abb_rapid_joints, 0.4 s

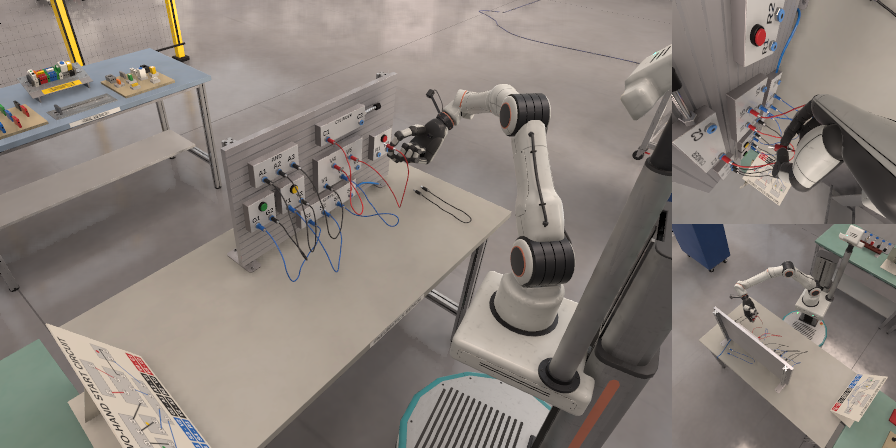R joints 53 40 77 17 112 10, 604 -289 309, 44 89 9, 18 1 -98, 0, tips 25 51 155, 27 77 157, 9 64 89, -15 61 79, -31 59 72. Torso joints 531. Base. Camera 43 970 1093, 40 -67 -63, -85 -52 1
MoveAbsJ [52.7,39.7,77.1,16.8,111.8,9.9], vmax, fine, tool0;
g_MoveTo 0.0;
Set_thumb [24.7,50.8,155.0];
Set_index [26.6,77.2,156.9];
Set_middle [9.4,63.9,89.0];
Set_ring [-14.7,60.5,79.5];
Set_little [-31.1,59.3,72.3];
Set_torso [530.8];
Set_base [0.0,0.0,0.0];

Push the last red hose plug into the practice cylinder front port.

MoveAbsJ [50.4,35.2,76.5,20.5,107.1,38.7], vmax, fine, tool0;
Set_thumb [25.4,61.6,149.9];
Set_index [28.3,67.3,151.7];
Set_middle [9.4,64.0,89.0];
Set_ring [-15.1,61.0,78.9];
Set_little [-30.3,59.0,72.8];
